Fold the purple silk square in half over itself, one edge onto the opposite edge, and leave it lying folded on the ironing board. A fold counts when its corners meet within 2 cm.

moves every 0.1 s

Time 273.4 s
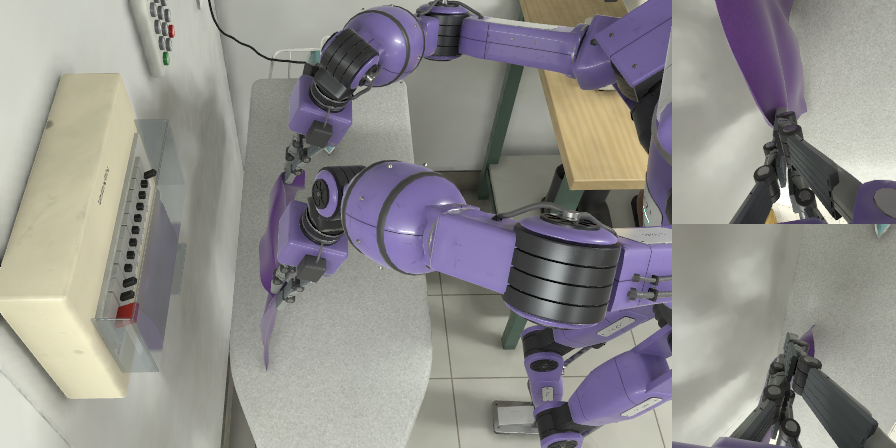C553 R480732454459591500591541500000e548712516 L477739397459591500591541500000e553644342

hold
hold
hold
hold
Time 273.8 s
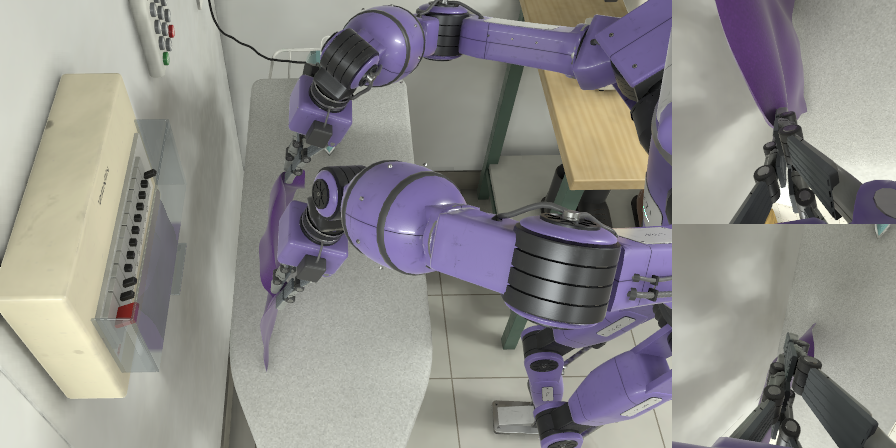C553 R480732454459591500591541500000e548712516 L477739397459591500591541500000e553644342

hold
hold
hold
hold
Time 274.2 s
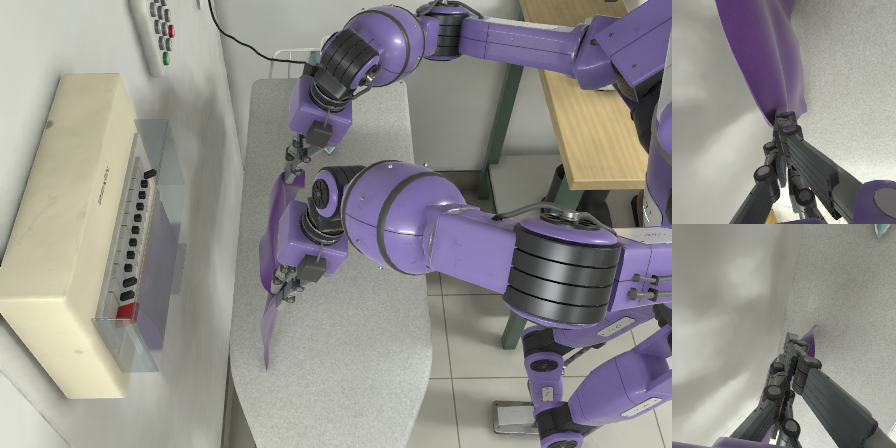C553 R480732454459591500591541500000e548712516 L477739397459591500591541500000e553644342

hold
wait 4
R501501501 L502501499
R510503501 L512503500
R520506501 L523506500
